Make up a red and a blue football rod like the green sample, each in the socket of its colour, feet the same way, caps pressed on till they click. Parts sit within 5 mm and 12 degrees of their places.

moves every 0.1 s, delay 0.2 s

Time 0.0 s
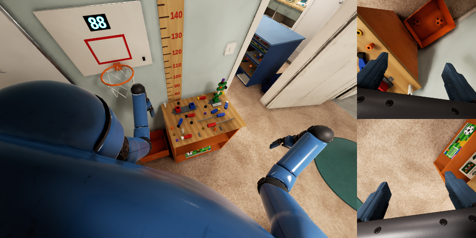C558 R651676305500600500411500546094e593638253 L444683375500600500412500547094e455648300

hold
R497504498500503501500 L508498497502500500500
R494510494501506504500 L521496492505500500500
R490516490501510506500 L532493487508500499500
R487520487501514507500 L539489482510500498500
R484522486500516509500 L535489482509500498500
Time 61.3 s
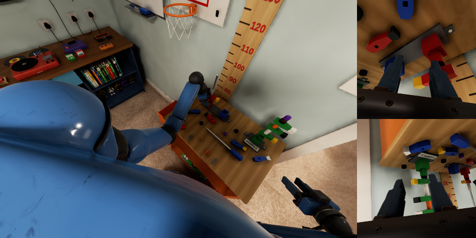C558 R620644264508564576400500510042e551654219 L549657381542590512510482598046e486638312

L502507494500516507500
L503506495501517507500
L503505495501517507500
L503503495500516506500
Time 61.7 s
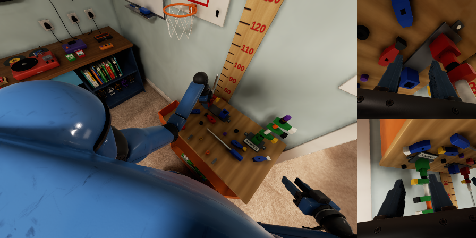C558 R620644264508564576400500510042e551654219 L550661378533594504536483592046e490636314

L502503495499517506500
L502504495499517506500
L502504495498516506500
L500507494498515506500
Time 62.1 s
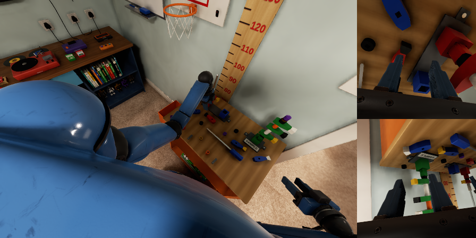C558 R620644264508564576400500510042e551654219 L551663376524597497560488579046e493633317

L499509493498514505500
L498511493497510504500
L497511494497506503500
L498507496
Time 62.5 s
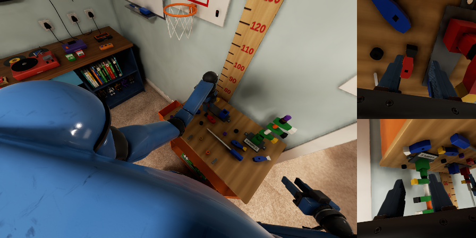C558 R620644264508564576400500510042e551654219 L551666373514598489578496563046e497630318

L499502499
hold
hold
L500513499
L501526498
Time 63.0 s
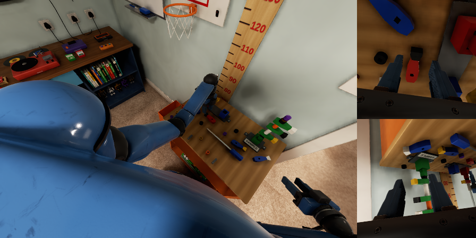C558 R620644264508564576400500510042e551654219 L551669372510598486581500559046e497630318

L501528498
L500521499
L500511500
hold
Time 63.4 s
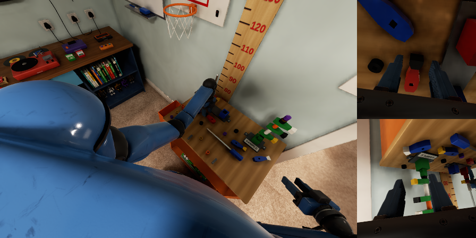C558 R620644264508564576400500510042e551654219 L551678371510598486581500559046e496631317

hold
L500499500500500500460
L500499500500500500460
L500500500500500500460
L500500500500500500460
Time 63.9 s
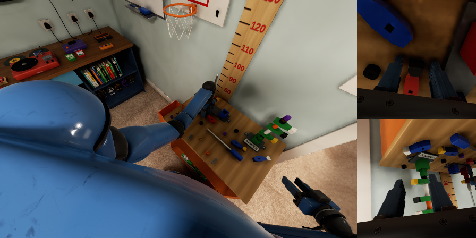C558 R620644264508564576400500510042e551654219 L551681371511598486581500559046e496632316

hold
hold
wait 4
R500498500 L499498500
R500494500e500494500 L499493500e500494500
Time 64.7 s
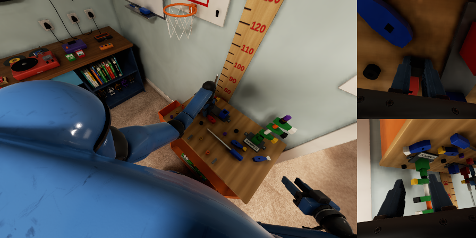C558 R620644264508564576400500510042e551654219 L551681371510598486581500559023e496632316

R500487500e500487500 L500487499e500487500
R500481500e500481500 L500481500e500481500
R499477499e502479500 L500476500e500479500
R499474499e504479500 L500473500e501479500
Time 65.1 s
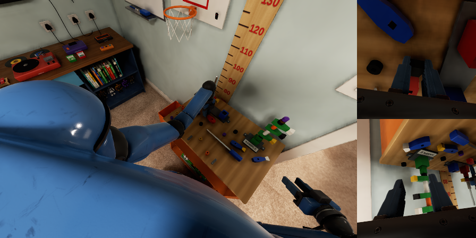C558 R620644264508564576400500510042e552655219 L551680371510598486581500559023e496633316

R500477500e503480500 L500477500e501480500
R500480500e501480500 L500480500e500480500
R500480500e500480500 L500480500e500480500
R500481500e499480500 L500481500e500480500
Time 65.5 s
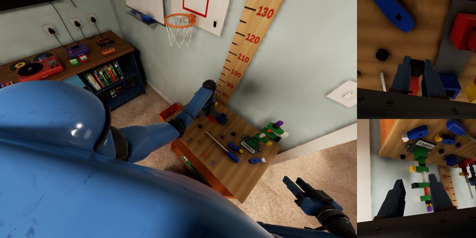C558 R620642264508564576400500510042e553655219 L551679371510598486581500559023e496633317

R500481500e499480500 L500481499e500480500
R499479500e500480500 L500479499e500480500
R500479500e500480500 L500479500e500480500
R500480500e500480500 L500480500e500480500
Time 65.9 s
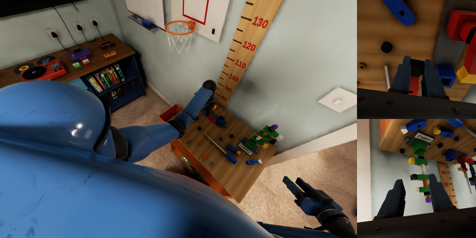C558 R620642264508564576400500510042e553655219 L551679371510598486581500559023e496633316

R500481500e499480500 L500481500e500480500
R500481500e499480500 L500480500e500480500
R500482500e499480500 L499481500e500480500
R499485499e496480500 L499485500e500481499
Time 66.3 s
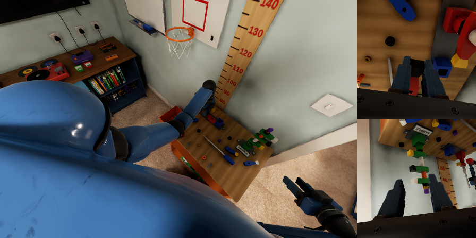C558 R620642264508564576400500510042e553655219 L551679371510598486581500559023e496633316

R499491499e496486500 L500492500e500487499
R500497500e498494500
hold
hold
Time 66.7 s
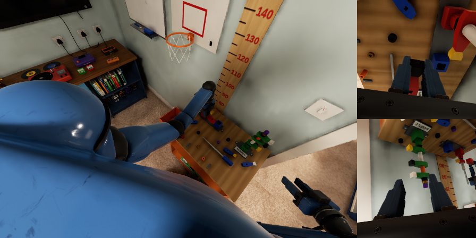C558 R620644264508564576400500510042e551654219 L551681371511598486581500559023e496632316

hold
hold
L501494500501495501500
L502488501501490501500
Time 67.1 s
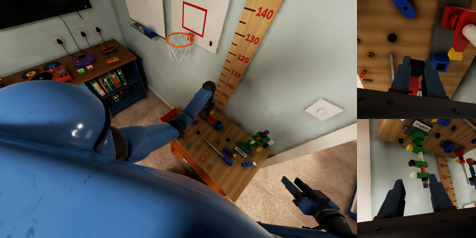C558 R620644264508564576400500510042e551654219 L551681371510598486581500559023e496632316

L503485501501486501500
L504483502502483501500
L504483501502482501500
L504483501501481501500
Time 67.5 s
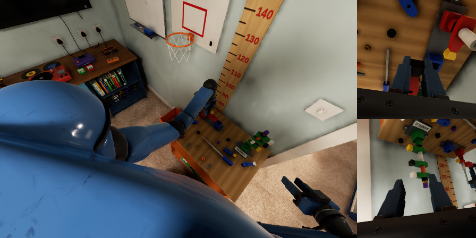C558 R620644264508564576400500510042e551654219 L552676372511599490570500572023e497632316

L504485502501481501500
L503486502501482501500
L503486502500482501500
L503487502500482501500
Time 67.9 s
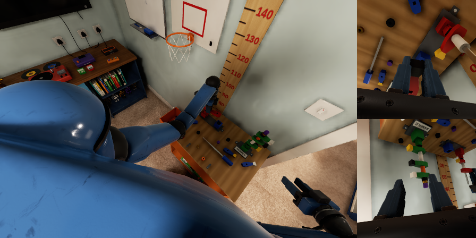C558 R620644264508564576400500510042e551654219 L554669372512599495546499589023e498631316

L503488501500482501500
L503489501500482501500
L503489502500482500500
L503490502500482500500
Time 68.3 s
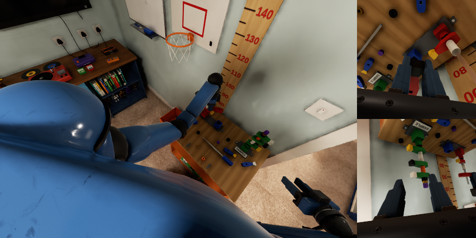C558 R620644264508564576400500510042e551654219 L555663373511599498520499598023e499630316

L503490502500481501500
L503490503500481501500
L503491503500482500500
L503492502500482500500
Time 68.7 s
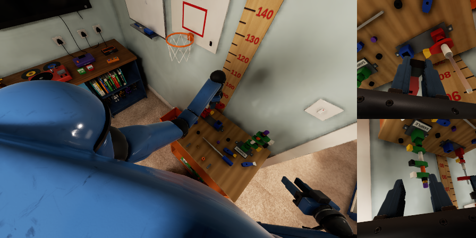C558 R620644264508564576400500510042e551654219 L556659374510599502491499600023e501629317

L503492502500482501500
L503493503500482501500
L503493503500482500500
L503493502500482500500
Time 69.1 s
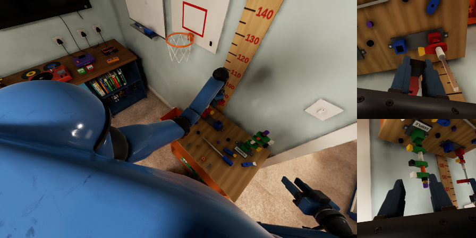C558 R620644264508564576400500510042e551654219 L558656375508600504464499593023e503627317

L503493503500481500500
L503494503500481500500
L503494503500482500500
L503494503500482501500
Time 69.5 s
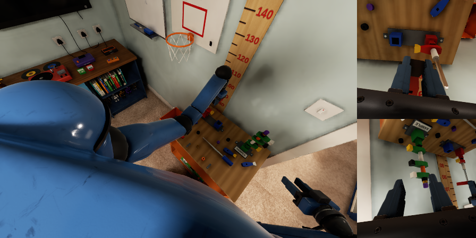C558 R620644264508564576400500510042e551654219 L559653377506600506439499579023e505625318

L503494504500482501500
L503495503500482500500
L503496503500482500500
L504495503500481500500
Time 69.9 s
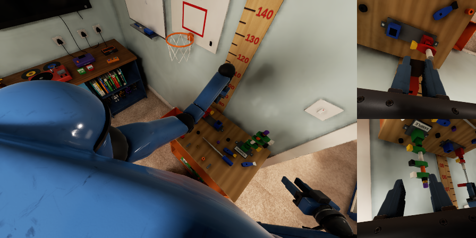C558 R620644264508564576400500510042e551654219 L560651378503600508419498559023e507622320

L503494503501481500500
L503495503501482501500
L503495503501482501500
L503495503501482500500
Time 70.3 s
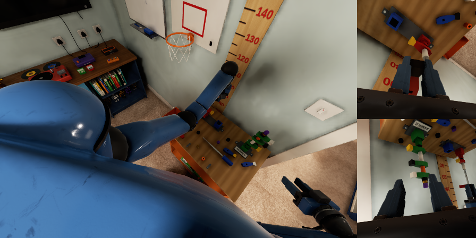C558 R620644264508564576400500510042e551654219 L562649380501600509406498533023e509619321

L503495503501482500500
L503495503501482500500
L502495503501482500500
L502496503502482500500
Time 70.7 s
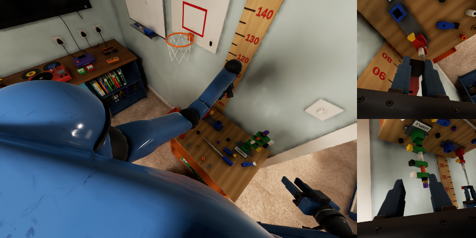C558 R620644264508564576400500510042e551654219 L563647381497599510400497506023e512616322

L503495503502481500500
L503496502502481500500
L503496502502482500500
L503496502502482500500
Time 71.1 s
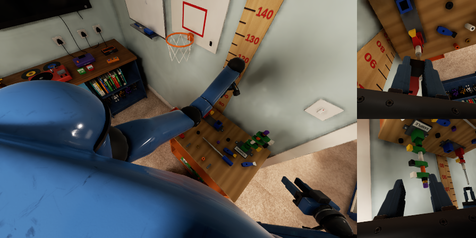C558 R620644264508564576400500510042e551654219 L565645382494599511403497477023e514613323

L502496502502482499500
L502498502502482499500
L502499503503483500500
L502500502503485500500
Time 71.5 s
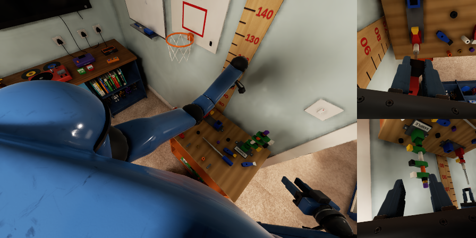C558 R620644264508564576400500510042e551654219 L566644383491599512413498451023e516610323

L501503501502489500500
L501505500501493500500
L500503500500496500500
L500501500
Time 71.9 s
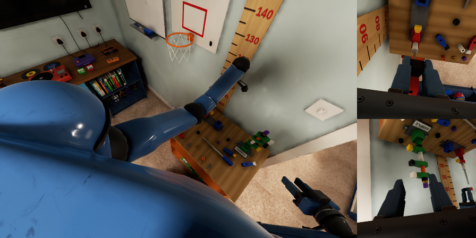C558 R620644264508564576400500510042e551654219 L566644384489598513425500434023e517608324

hold
hold
L499505500
L499512500
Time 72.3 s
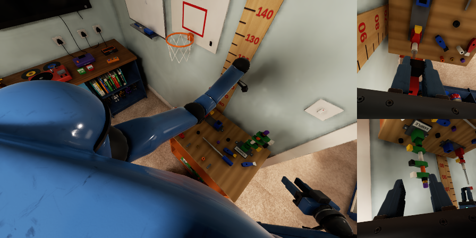C558 R620644264508564576400500510042e551654219 L567645384488599513426500433023e517608324

L499516500
L500516500
L500510500
L500503500
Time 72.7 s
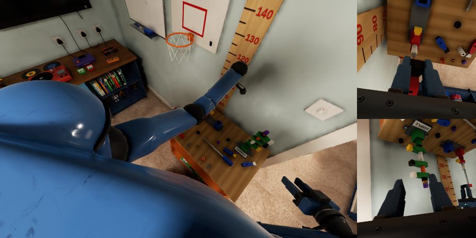C558 R620644264508564576400500510042e551654219 L566651384488599513426500433023e517609323

hold
hold
L500514500
L500530500
L500539500
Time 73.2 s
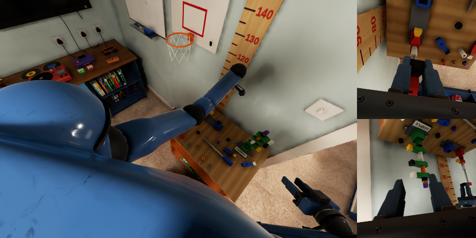C558 R620644264508564576400500510042e551654219 L567653384489599513426500433023e516610323

L500540500
L500534500
L500525500501500500515
L500515500
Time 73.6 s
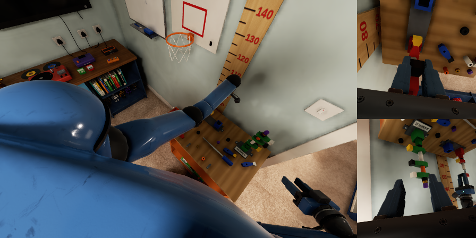C558 R620644264508564576400500510042e551654219 L566670384488599512426499433023e515612322

L500508499
hold
hold
hold
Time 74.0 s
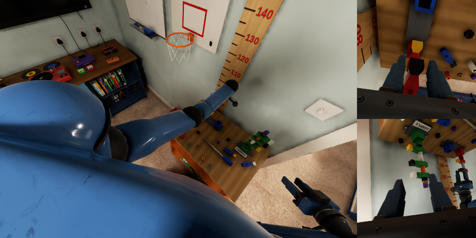C558 R620644264508564576400500510042e551654219 L566676384488598513426500433038e516612322

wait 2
L507496492
L513494483
L507500475500501500500
L494509473500502500504
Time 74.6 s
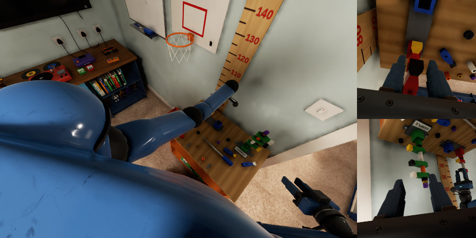C558 R620644264508564576400500510042e551654219 L568676383488598513426500433038e516612321

L477517476500503500500
L464520484500504500500
L456520495500505500500
L454516505501505500500
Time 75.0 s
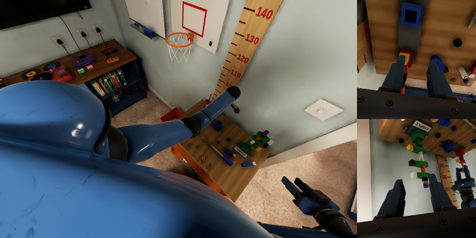C558 R620644264508564576400500510042e551654219 L565679372489598514424500435042e511624313

L453513512501506500500
L454511517501507501500
L455509519501507501500
L455508520502508501500
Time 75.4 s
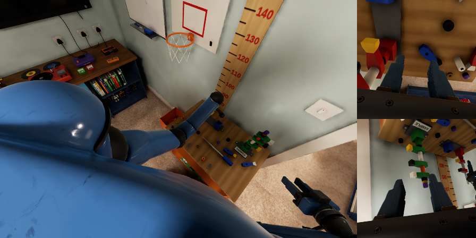C558 R620644264508564576400500510042e552654219 L546686373490598516419502441042e496637307

L455509519502508502500
L456510518502507502500
L460512515502506502500
L465514511501505502500
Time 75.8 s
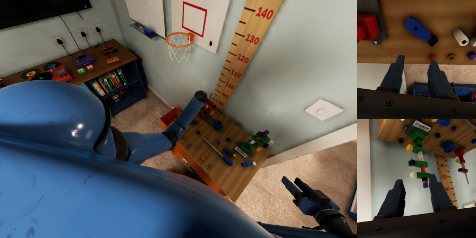C558 R620644264508564576400500510042e551654219 L526690382491598519413501452042e485642305

L476515506501504501500
L487513503501502501500
L494508501
hold
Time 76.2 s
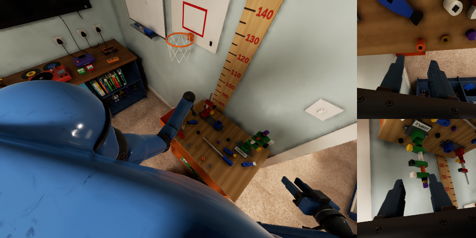C558 R620644264508564576400500510042e551654219 L511696387491597522409501459042e479645304

hold
hold
L500512501500501500500
L500525503
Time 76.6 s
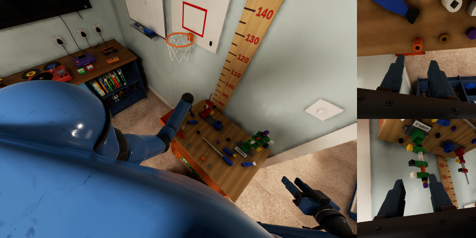C558 R620644264508564576400500510042e551654219 L509698387490597522409500459042e478645303

L499531503
L499530502
L499524500
L500516500
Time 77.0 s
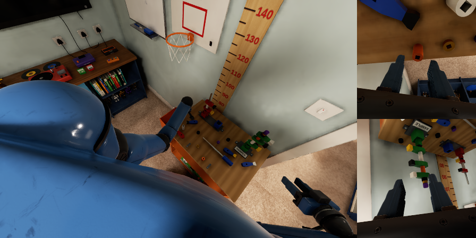C558 R620644264508564576400500510042e551654219 L509709388490597522408500460042e478645304

L500508500
L500502500
hold
L500500499500500500460
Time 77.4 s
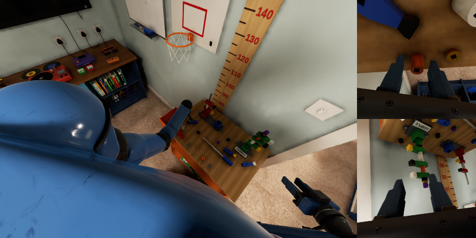C558 R620644264508564576400500510042e551654219 L509715388490597522408500460042e478644305

L500500499500500500460
L500500500500500500460
hold
L500499500500500500471
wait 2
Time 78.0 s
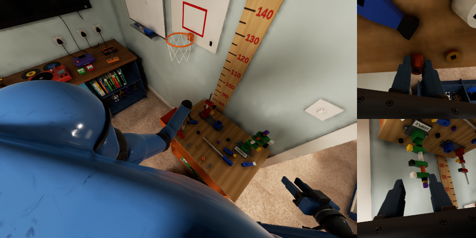C558 R620644264508564576400500510042e551654219 L509715388490597522408500460019e478644305

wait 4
L500486500
L501472501
L510461504500499500500
L520456506500497500500
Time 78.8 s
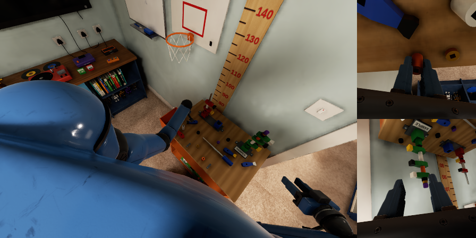C558 R620644264508564576400500510042e551654219 L509713388490597522408500460018e478645304

L526453507500496500500
L528454506500496501500
L528454504500496501500
L528454501500495500500
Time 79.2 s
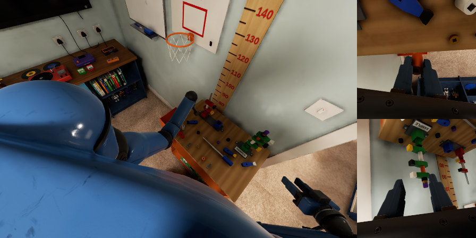C558 R620644264508564576400500510042e551654219 L516694390490597522410500457018e483642308

L527454499500495499500
L528454499500495499500
L529454499500494500500
L529455500499494500500
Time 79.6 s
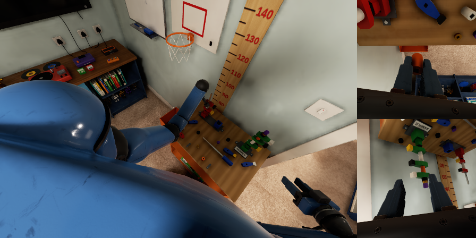C558 R620644264508564576400500510042e551654219 L529674391488597522413500451018e491635314

L531456502499494500500
L533458505500493500500
L532463508500493500500
L530470509500493499500
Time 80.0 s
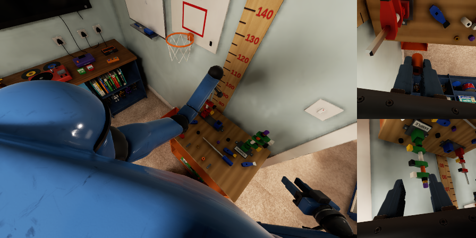C558 R620644264508564576400500510042e551654219 L542654391486597520418500443018e502624321

L523485508500494499500
L515498505500496500500
L507502502
hold
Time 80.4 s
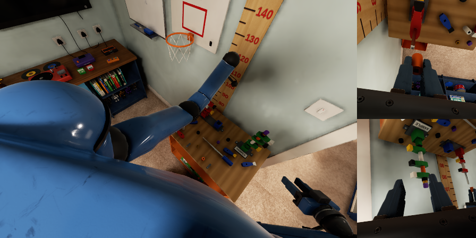C558 R620644264508564576400500510042e551654219 L555642395484597518425500434018e513608328

hold
hold
L500500500
L500504500
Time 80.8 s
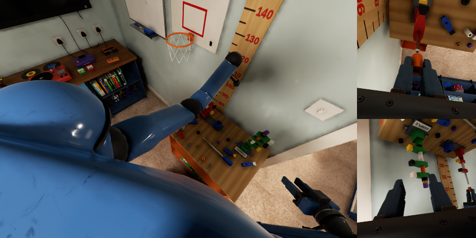C558 R620644264508564576400500510042e551654219 L557642395484597518425500433018e514606328

L500510500
L500515500
L500516500
L500513500
